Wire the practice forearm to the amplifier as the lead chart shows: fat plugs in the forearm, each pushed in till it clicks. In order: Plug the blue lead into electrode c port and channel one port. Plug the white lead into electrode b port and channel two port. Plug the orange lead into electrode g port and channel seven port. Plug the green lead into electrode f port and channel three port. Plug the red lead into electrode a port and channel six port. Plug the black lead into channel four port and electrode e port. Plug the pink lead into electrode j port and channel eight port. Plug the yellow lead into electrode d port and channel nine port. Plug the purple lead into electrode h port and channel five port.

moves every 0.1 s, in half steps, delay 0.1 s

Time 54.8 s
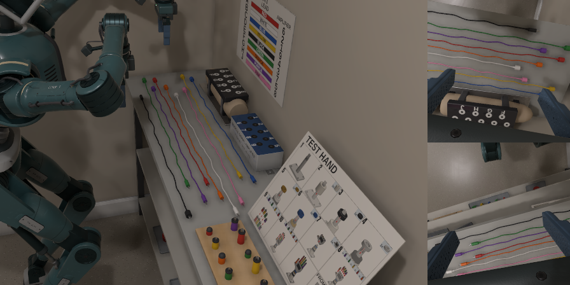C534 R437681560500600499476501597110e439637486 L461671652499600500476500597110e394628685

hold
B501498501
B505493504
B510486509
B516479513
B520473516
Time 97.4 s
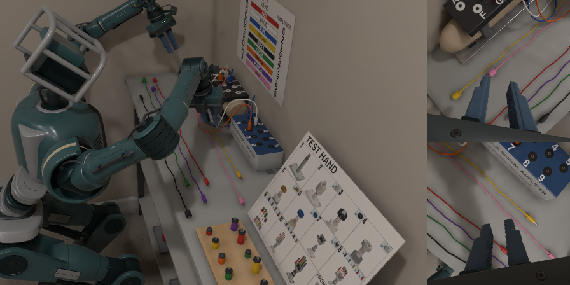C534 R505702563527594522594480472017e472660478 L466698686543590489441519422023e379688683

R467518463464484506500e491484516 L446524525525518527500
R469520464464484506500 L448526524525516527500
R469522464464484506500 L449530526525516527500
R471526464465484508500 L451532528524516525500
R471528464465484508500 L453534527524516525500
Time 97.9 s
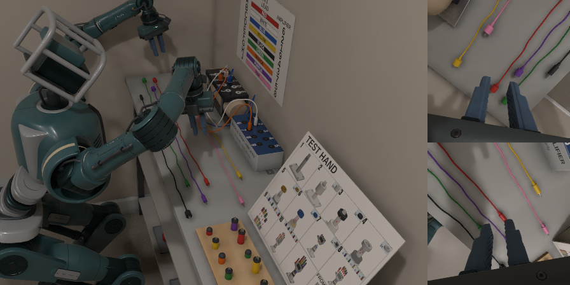C534 R496707553520598494598480493017e470657482 L452705692520598505425519436023e376688683

R473530465464484506500 L455538527524516525500e482506502
R476534467464482506500 L457540526524518525500e480508503
R478536468466482506500 L459542526524518525500e480512503
R481542470466484506500 L463550525524516525500
R483546471464484506500 L467554524524516525500
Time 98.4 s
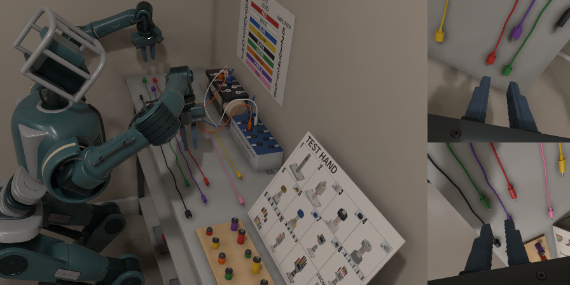C534 R490716544517593467598487514017e471656487 L440715699500597525413513453023e371691684

R488554476464484506500e514504542 L472560523524516525500
R491560479466484506500e515508548 L478566521524516525500
R497560486471486507500 L488564517520514522500
R502552491479490505500 L496556511514510517500
R503532497488496503500 L499534504508506508500
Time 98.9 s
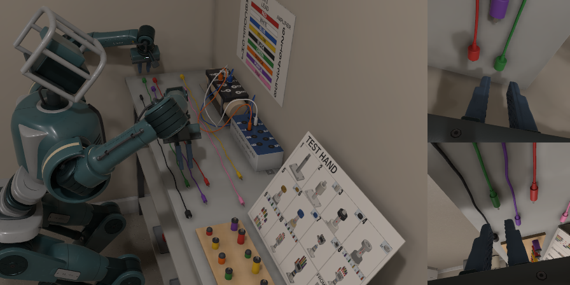C534 R487732539519580442595500530017e476660500 L434732705485587546405500468023e369697685

R500512500 L500512500
hold
hold
R501522498 L500522502
R503542495 L501542504
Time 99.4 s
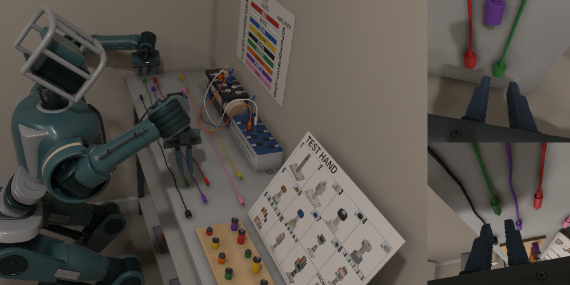C534 R488733539519579441595500531017e477661501 L435734705485587547405500469023e369697685

R503542495500502500500 L501544504
R501528498 L500528502
R500518500 L500518500
R500514502 L502514500
hold
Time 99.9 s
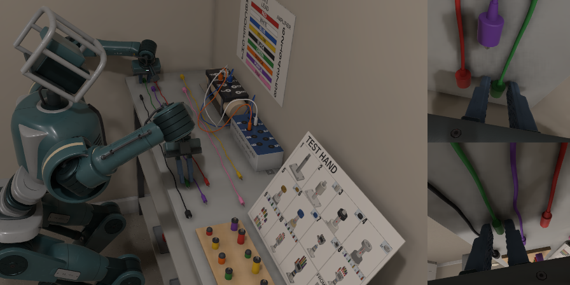C534 R488742538518579441595500530017e480664502 L435743706484587547405500469023e368699685

R500504500
R500504500500500500483 L500506498500502500477
hold
hold
L504506501
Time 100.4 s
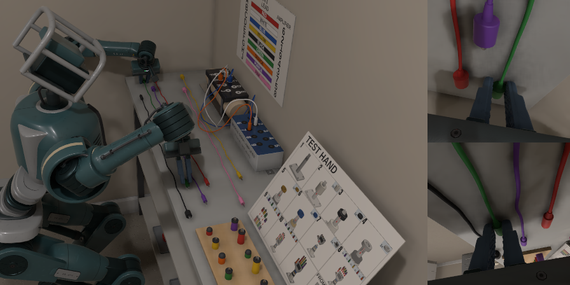C534 R487742538519578441595500530011e480665503 L434743705485586548405500470017e368700685

R504500501 L504502501
R506478507504500499500 L507478496498498499500
R509450512508502498500e482476486 L513450493495496495500
R515428521518508496500e477470472 L525426486487492487500
R526426531528514496500e480476466 L537422481480486478500
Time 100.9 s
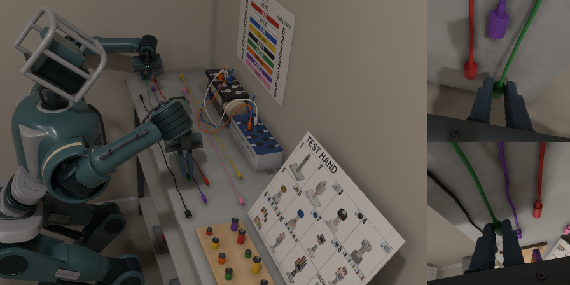C534 R489735539518581444596498529010e478662501 L436736704486588545405501468016e369698685

R535434535534516494500 L546428479478484474500
R539444536536516494500 L549438480476484475500
R542454538533516492500 L553450481476484475500e529472493
R544460539533516492500 L555454481476484475500
R544466539535516492500 L556460483476484475500
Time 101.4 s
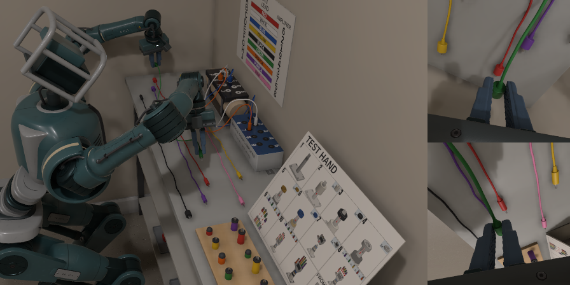C534 R499720549517593467598487512010e475659494 L449719699502597524413513452016e376691684

R544470539536516494500 L558464483476484475500
R546474539536516494500 L557468481478484474500
R548476540536516494500 L557470481477484472500
R548478538533516492500 L558472483475484473500
R548480540533516492500e504506493 L560474484476484475500
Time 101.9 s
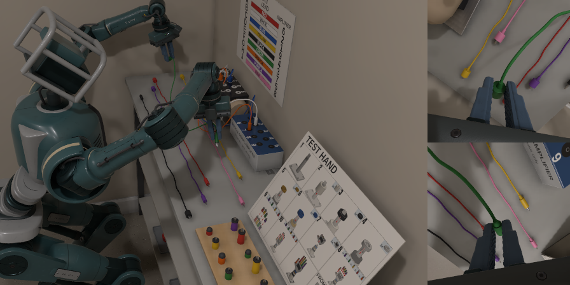C534 R511713559519598495598480492010e476661490 L464710694522597505426520436016e384688682

R548484540536516494500e504506493 L559478482476484475500
R548486540536516494500 L559480482476484475500
R548488540535516492500 L559484482475484473500
R548490540535516492500 L559486482475482473500
R546494541536516494500 L558486483476482475500
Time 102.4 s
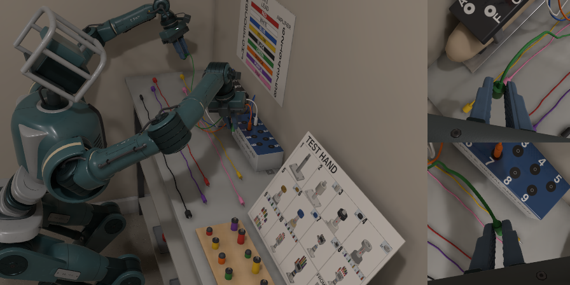C534 R524709570527594522594480471010e478664489 L480705690545589489441520422016e389688681

R548496540536516494500 L559488482478484474500
R548498540536516494500 L559492482477484472500
R548502538534516494500 L558496483475484473500
R546504539535518492500 L558500484476484475500
R546510539535518492500 L560504484476484475500
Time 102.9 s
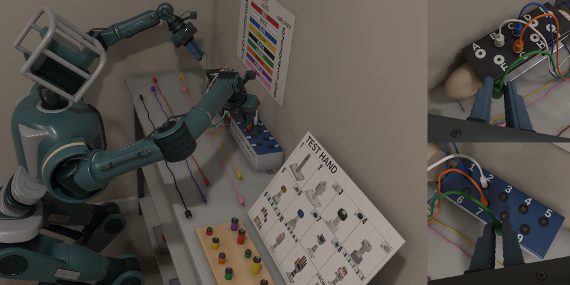C534 R536709580537582545587487452010e481669488 L496703685566572480458513410016e391692682

R544516539536516494500 L558512483476484475500
R542522540534516494500 L554518483478484474500
R535530535527514494500 L544526486480486478500
R525532527519510495500e507510513 L535528490486490483500e497518503
R514520515512504497500e502504508 L519520494492494492500
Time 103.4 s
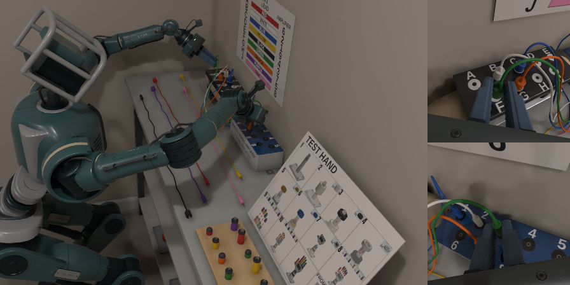C534 R547716591549563560578499438010e485675491 L510708681583551478473501404016e393700683

L506506499497498497500
hold
hold
hold
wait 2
R500510500 L501508498498500500500
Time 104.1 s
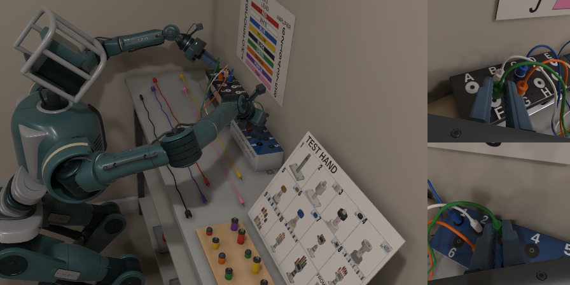C534 R548716591549562561578500437010e485675491 L511709681584550478474500403016e393700683

R498518500502500500500 L501516498
R498518500 L502516500498500500500
R498512500 L500512500
R500510500 L498510500
R502512500 L498510500
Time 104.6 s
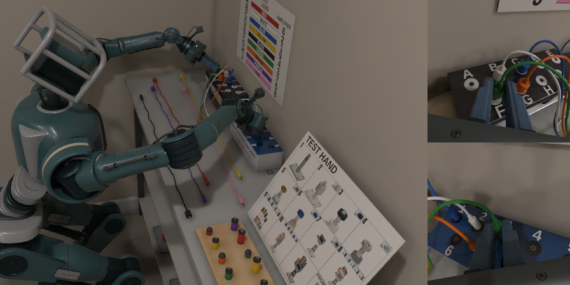C534 R547720591549561562578500438010e486676491 L511712680584550477474499403016e393701683

R500518500 L500514500
R500524500 L502520500499500502500
R502532500497500503500 L502526500499500506500
R502534501495500505500 L504534499500502508500
R502538501494500508500 L504540499498502511500
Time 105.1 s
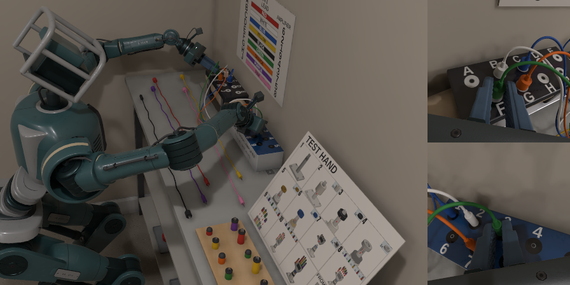C534 R547722591550561562578500438010e486677491 L511714680584549477475499403016e392702683

R502544501492500508500 L506546499499500513500
L504538499
R500534498 L502536500
R500524498495500503500 L502526500500502508500
R500514500497502503500 L502516500501502504500
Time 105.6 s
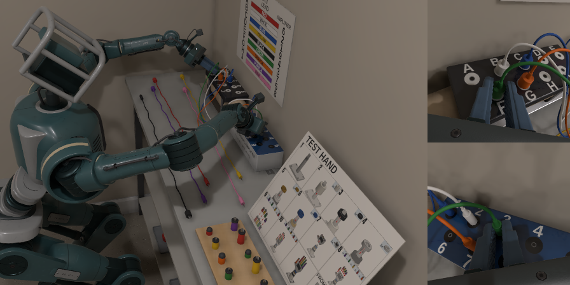C534 R547724591549561562578500438010e487678491 L511715680584550477475498403016e392703683

R500508500496502501500 L502510500
R500504500498500500500 L502504500500500502500
R500502500
hold
hold
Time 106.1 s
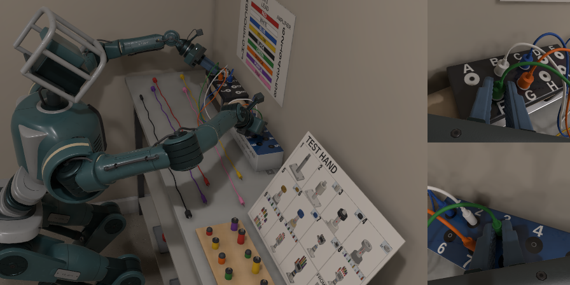C534 R547724591550561562578500437010e486678491 L511715680584550477474498403016e392703683

hold
hold
R500504500
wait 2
R500504500500500500510 L502504500500500502510
R500504500500500500507 L502504500500500502507
L502502500500500500500
hold
R495484495 L490484502
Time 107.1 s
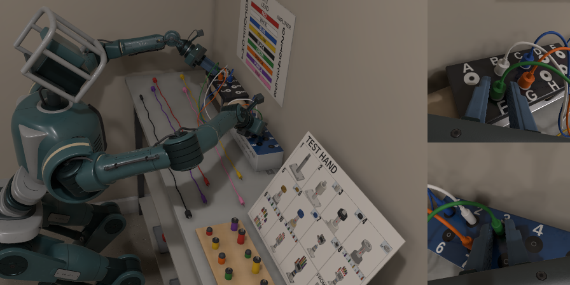C534 R547724591550561562578500437017e486678491 L511716680583551477474498403023e392703683

R486458485 L479458505
R471432472498500500500 L459434510
R458420460496498501500e471462455 L441424512503502503500
R448426455488494503500 L430432516509506510500
R446442453476488503500 L428446517516512517500
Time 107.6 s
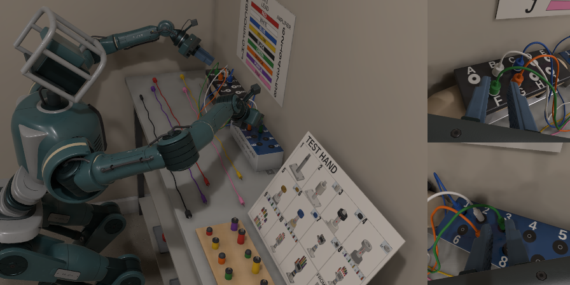C534 R542712586549562561578499438017e482673484 L503704682583551477474499403023e387699684

R446462455466484506500 L430466518522516524500
R449474456464482506500 L434480517524518525500
R454486459464482506500 L440490516525518527500
R458494460464482506500 L446498515525518527500
R461498464464482506500 L450504516524516525500
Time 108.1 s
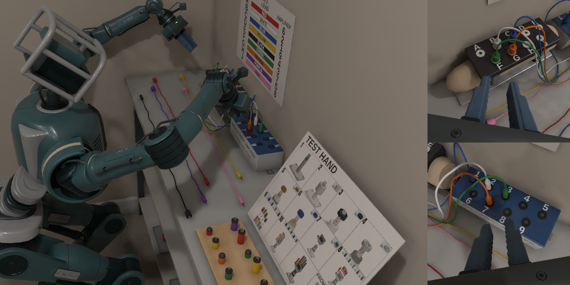C534 R529702574539578548586488450017e477667479 L485695687568570478461510409023e384692683

R461502464464482506500 L449508518526516525500
R463506465464484506500e489478513 L451512518524516525500
R465510465464484506500 L453514517525518527500
R468512466464484506500 L455516517525516527500
R470516466464484506500 L457520516524516525500e495486497
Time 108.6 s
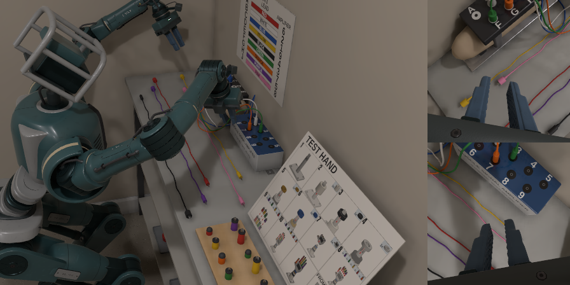C534 R519702564529592526593480470017e474662481 L472697691547587487444518420023e384688682

R472516468464484506500 L457524518524516525500
R472518468464482506500 L457526520524516525500
R472522468466482506500 L461528519524516525500
R474524469466484506500 L463530519524516525500
R474526469464484506500 L463534519524516525500
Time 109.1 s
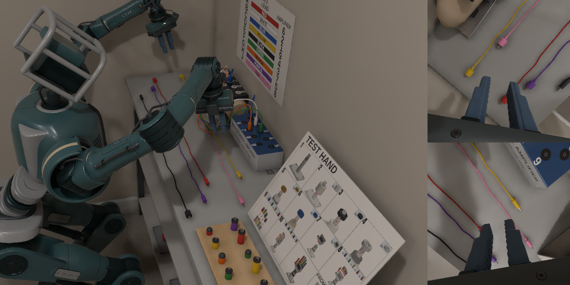C534 R511707556521598500597479492017e474659485 L461703696525597502428520434023e383686682

R477528471464484506500 L463538519524516525500
R479532470466484506500 L466540520522516526500
R481536472464482506500e500494525 L468542520525518527500
R483540473464482506500 L470548519525518527500
R486542475464484506500 L473552518524516525500
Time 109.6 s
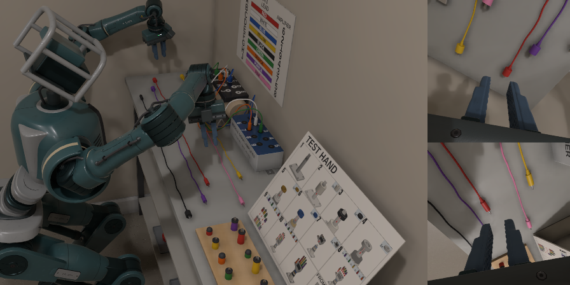C534 R505714548518594472598485513017e474658490 L452713701504598521415515450023e380688683

R488550476466484506500 L478556520524516525500
R491556479466484506500 L482564519524516525500
R496560484468486505500 L487566515521514522500
R502558491474488504500 L496562511517512519500
R503544495482490502500 L501544506511508512500
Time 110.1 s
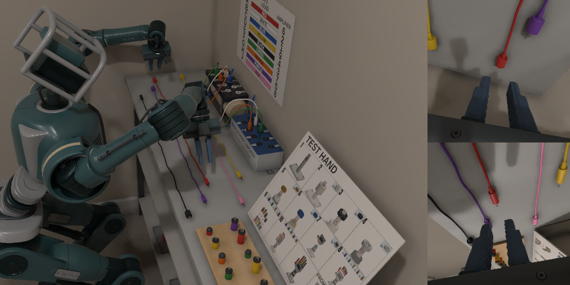C534 R502727542520583447595496530017e477661499 L446728706488590543406504465023e379693684

R501522498 L502522501505504505500
hold
hold
hold
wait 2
R500498502
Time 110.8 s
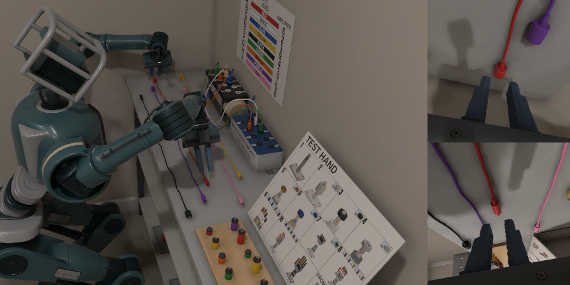C534 R502733541521579442594500534017e479664503 L446734706485587547405500469023e380695684

hold
hold
hold
Le498490499
Re499492504
hold
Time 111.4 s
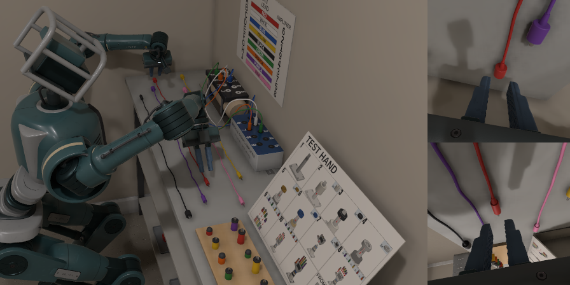C534 R503733542521579442594500534017e479663503 L446734707485587547405500469023e380694684

Re503488505 L500502500e500488502
R500502500e508484506 Le500482502
Re510480508 Le499476502
Re510480508 Le499476502
Re512478509 L500502500e500472502
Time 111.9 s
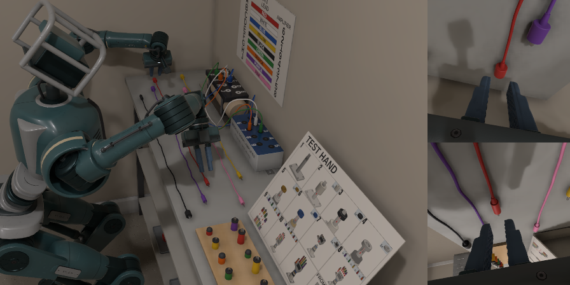C534 R502733542521579442594500534017e481659505 L446734706485587547405500469023e379688685

Re512478509 Le500470502
Re513478511 L500502500e500470502
R502502500e511478512 Le502470501
Re511478512 Le502468501
R500500500500500500500e511480512 Le502470501
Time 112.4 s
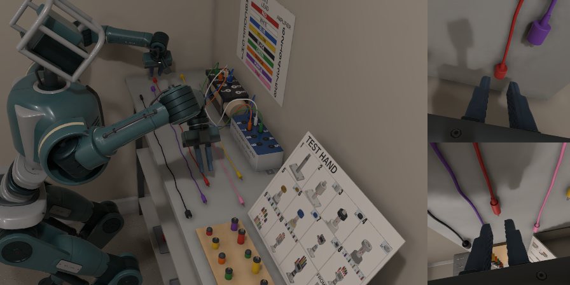C534 R503733542521579442594500534017e483654507 L446734706485587547405500469023e379682685

Re509482510 L500500500e504472501
Re506484509 Le504474501
R502498500e506486507 Le504478501
Re506488507 L500498500e504482501
Le500488500
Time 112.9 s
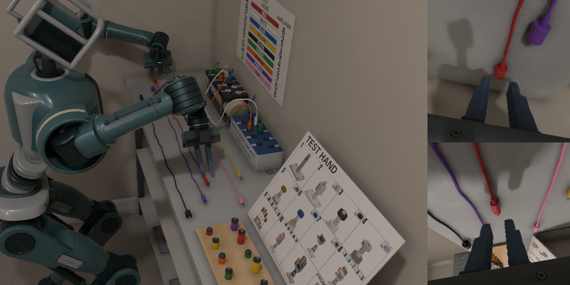C534 R503733542521578442594500535017e485649510 L446734706485587548405500469023e380675685

Re503496503 Le502494500
hold
hold
hold
hold
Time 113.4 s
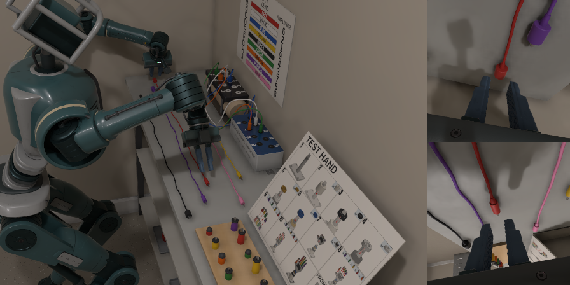C534 R503733542521579442594500534017e486648511 L446734706485587547405500469023e380673685

R499520496500504500500e511526495 L497520505500498500500
R501542494500508500500e519544492 L496540509500496500500
R503544493e516540496 L497542507
R501530498 L500528500
R498518500 L500518498
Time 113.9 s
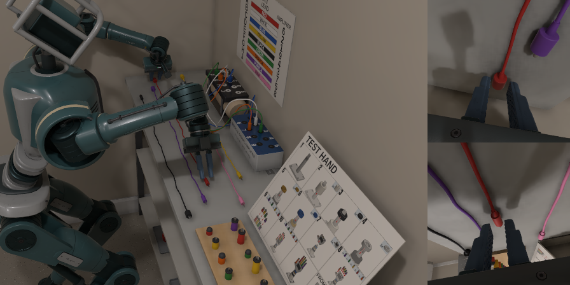C534 R503740540519579441595500531017e489655510 L445741708484587547406500467023e381675685

R500512500 L500512500
R500506500
R500502500 L500504500
R500502500500502500483 L500504500500500500477
hold
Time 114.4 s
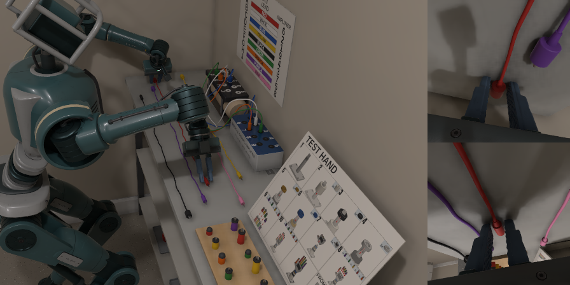C534 R503742541519579441595500531017e489656510 L445743707484587547405500467023e381676685

L502504501
hold
R502498501 L502500501
R504476507 L504482499
R503448514502500500500 L509458494498498499500
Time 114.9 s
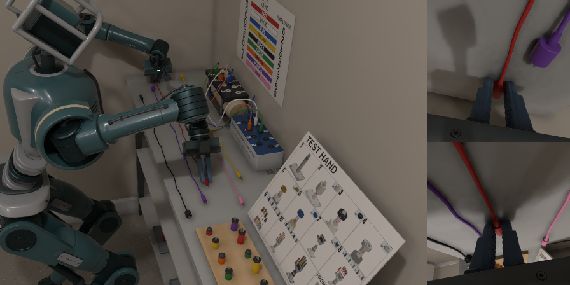C534 R503742541519579441595500530010e489656511 L445743707484587547405500467016e382676685

R506424527510502498500 L518436490491494490500
R514414542516506498500 L528428487484490483500
R521412557524512497500 L534430488479486478500
R527418564528514496500 L540440485479486478500
R532428568532514495500 L542450486479486478500
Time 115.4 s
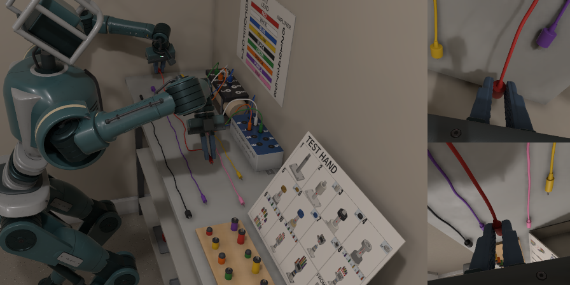C534 R506724549518584449597495526010e486648508 L451728705490592537408506461016e381672685

R533436572531514493500 L544456488480486478500
R533446570533516492500e491484514 L544460488480486478500
R532452568533516492500 L544464488478486476500
R533460564534516494500 L544466488478486476500
R533468562534516494500 L547470489480486478500
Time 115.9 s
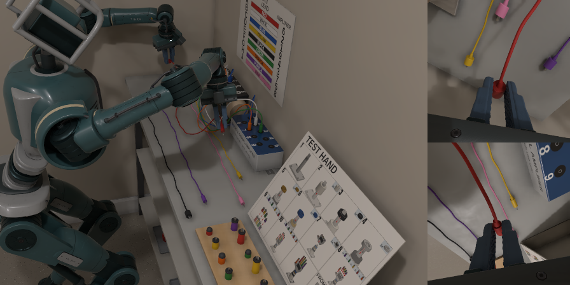C534 R514707567517595473598485508010e484643511 L462716701506598519417515447016e385669684

R532472560534516494500 L549472489480486478500
R530476557535516492500 L547476489479486478500
R527480553535516492500 L547476489478486476500e512494497
R528484551534516494500 L549478489480486476500
R527488547534516494500 L549480489480486476500
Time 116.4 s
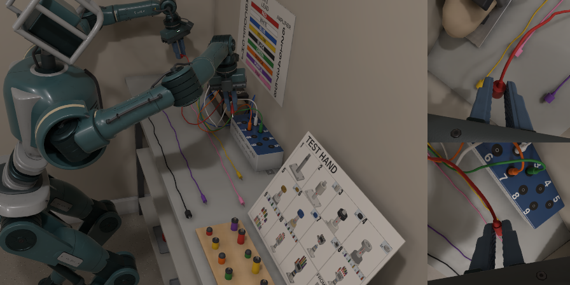C534 R523700584521598502597479486010e484645513 L476708698527596501430520432016e389668683

R525492546534516494500 L549484489479486478500
R524494542533516492500 L549484489479486478500
R524496540536516494500 L548484487480486476500
R521500536536516494500 L547488489480486476500
R520504534534516494500 L547490491479486478500
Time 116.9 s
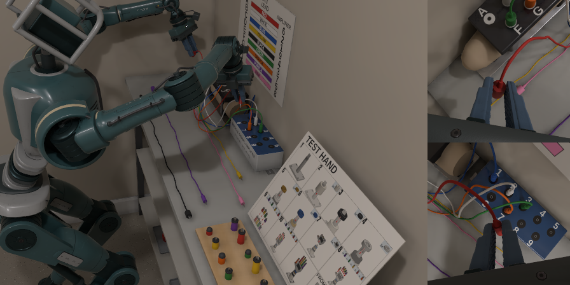C534 R530698596529592528592482466010e486648509 L489704695547588488443519420016e392670683

R520510532533516492500 L549492489479486478500
R519512528533516492500 L549494489480486476500
R516516525534516494500 L549496489480486476500
R516520525534516494500 L549498489478486476500
R515526521534516494500 L549504489479486478500
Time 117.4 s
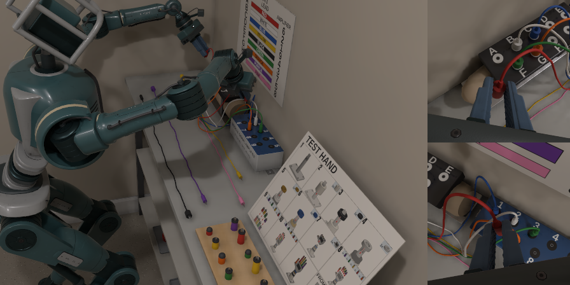C534 R534702604540578549585489448010e488652505 L502703692565573480458513410016e395675682

R512532518534516494500e504510491 L547506489480486478500
R509546514527514494500 L549512489480486476500
R507558513521510495500 L546518487480486478500
R504560507512506499500 L539526489483488481500
R502554501 L527526492489492486500
